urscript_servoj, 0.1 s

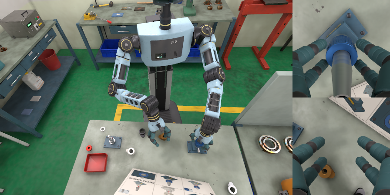R joints 39 26 -37 102 -148 85 -67, 583 -123 162, 52 17 -84, 31 -95 0, 47, tips 19 -32 131, 19 32 131, -19 32 131, -19 -32 131. L joints 64 3 -50 44 44 -94 -115, 603 94 94, 0 0 -100, 82 58 0, 42, tips 19 29 131, 19 -29 131, -19 -29 131, -19 29 131. Torso joints 782. Base. Camera 870 -186 923, -61 2 -79, 13 99 -7
servoj([0.6725, 0.4527, -0.6493, 1.7795, -2.5790, 1.4829, -1.1687]) # right
rq_move(147) # right
set_thumb([0.019, -0.032, 0.131]) # right
set_index([0.019, 0.032, 0.131]) # right
set_middle([-0.019, 0.032, 0.131]) # right
set_ring([-0.019, -0.032, 0.131]) # right
servoj([1.1143, 0.0478, -0.8721, 0.7615, 0.7745, -1.6352, -2.0088]) # left
rq_move(159) # left
set_thumb([0.019, 0.029, 0.131]) # left
set_index([0.019, -0.029, 0.131]) # left
set_middle([-0.019, -0.029, 0.131]) # left
set_ring([-0.019, 0.029, 0.131]) # left
set_torso([0.782])
set_base([0.000, 0.000, 0.0000])

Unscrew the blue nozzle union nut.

servoj([1.1312, 0.0651, -0.9275, 0.7656, 0.8321, -1.6209, -2.5432]) # left
set_middle([-0.019, -0.028, 0.131]) # left
set_ring([-0.019, 0.030, 0.131]) # left
